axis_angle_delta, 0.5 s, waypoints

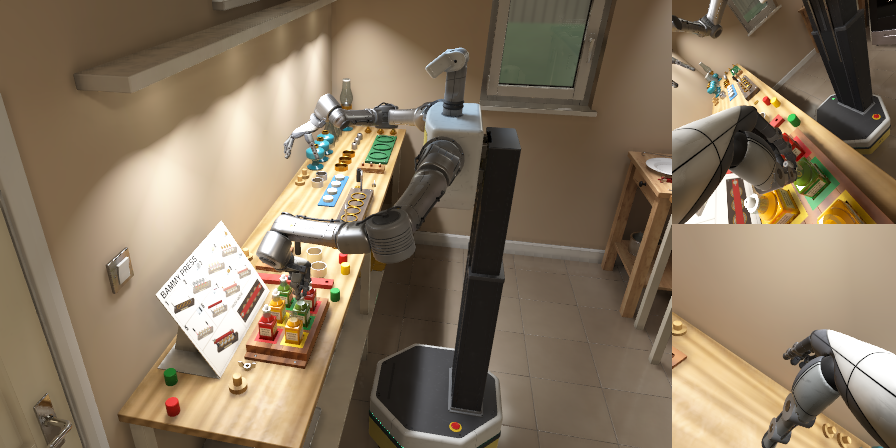R 626 -251 1149, 0 0 -100, 100 0 0, 104, tips 9 -10 133, 25 112 135, 7 113 135, -11 113 131. L 446 439 990, 0 0 -100, 22 98 0, 6, tips 16 -35 135, 26 -56 135, 6 -57 133, -11 -47 60. Base. Camera 75 1668 1915, 18 -86 -48, -98 -21 0

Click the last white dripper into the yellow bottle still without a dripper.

right position: 0.0 0.0 0.0
left position: 1.1 -2.7 3.2; rotation: -0.94 -0.29 0.15 0.6; gripper: 3.4; thumb: -0.1 1.0 -0.1; index: 0.0 -1.9 0.0; middle: 0.0 -1.7 0.2; ring: 0.0 0.3 0.9
base: 0.0 0.0 0.0
